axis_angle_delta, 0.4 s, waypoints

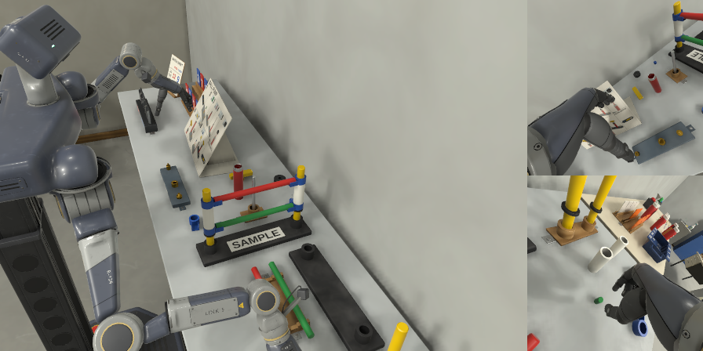R 440 -566 71, 0 0 -100, 26 -97 0, 17, tips 15 25 124, 15 69 125, 6 44 74, -10 41 66, -21 39 60. L 380 359 345, 0 0 -100, -100 0 0, 96, tips 15 12 123, 21 -106 124, 4 -106 125, -13 -107 122, -28 -104 102. Base. Camera 174 -972 1012, 32 74 -59, 93 -38 2

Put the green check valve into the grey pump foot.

right position: 0.3 0.0 -1.6; rotation: -0.37 -0.53 -0.76 0.5; gripper: 1.7; thumb: 0.0 0.0 0.0; index: 0.1 0.0 0.0; middle: 0.0 0.0 0.1; ring: 0.0 0.0 0.0; little: 0.1 0.0 0.0
left position: -0.1 0.0 0.0; rotation: -0.76 -0.64 0.11 0.1
base: 0.0 0.0 0.0
